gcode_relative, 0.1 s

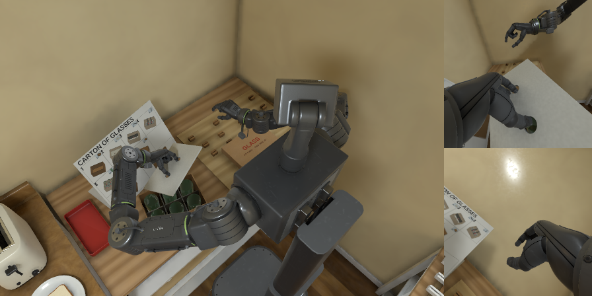R 515 -149 1168, 69 18 -70, 68 19 71, 15, tips 13 20 105, 13 59 105, 5 37 62, -9 34 55, -18 33 50. L 465 123 1104, -48 -27 -83, -38 92 -8, 34, tips 12 -7 105, 12 -70 105, 6 -38 53, -8 -35 47, -18 -35 43. Base. Camera -174 449 2173, 44 -40 -81, -67 -74 0

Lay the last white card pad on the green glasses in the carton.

T2 G91 G1 X-3.7 Y5.1 Z-9.4 A0.6 B-2.2 C-3.2 S18.9
